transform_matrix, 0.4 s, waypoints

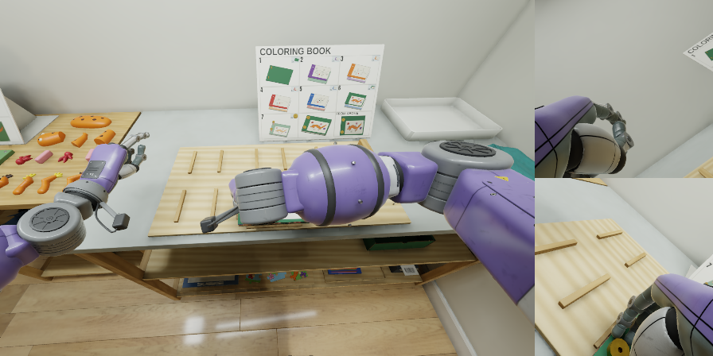R 432 38 42, 0 0 -100, 96 28 0, 23, tips 16 26 125, 24 64 126, 6 65 125, -10 43 56. L 552 294 114, 75 -8 -66, -66 7 -75, 0, tips 33 -78 95, 29 -110 121, 5 -40 64, -10 -38 59. Base. Head -3 49. Camera 178 -4 458, 65 -4 -76, -6 -100 0
right matrix: -0.282 0.959 0.000 0.432 0.959 0.282 -0.002 0.038 -0.001 -0.001 -1.000 0.042; gripper: 0.023; thumb: 0.016 0.026 0.125; index: 0.024 0.064 0.126; middle: 0.006 0.065 0.125; ring: -0.010 0.043 0.056
left matrix: -0.105 -0.658 0.746 0.552 -0.994 0.071 -0.077 0.294 -0.002 -0.750 -0.662 0.114; gripper: 0.000; thumb: 0.033 -0.078 0.095; index: 0.029 -0.110 0.121; middle: 0.005 -0.040 0.064; ring: -0.010 -0.038 0.059
base: 0.000 0.000 0.000
head: -0.060 0.862

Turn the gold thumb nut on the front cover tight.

right matrix: -0.906 0.422 -0.007 0.430 0.422 0.906 -0.004 0.038 0.004 -0.007 -1.000 0.042; gripper: 0.027; thumb: 0.015 0.026 0.125; index: 0.024 0.067 0.126; middle: 0.006 0.067 0.125; ring: -0.010 0.042 0.060
left matrix: -0.105 -0.659 0.745 0.552 -0.995 0.069 -0.078 0.293 0.000 -0.749 -0.662 0.113; thumb: 0.032 -0.078 0.095
base: 0.000 0.000 -0.001
head: -0.062 0.862
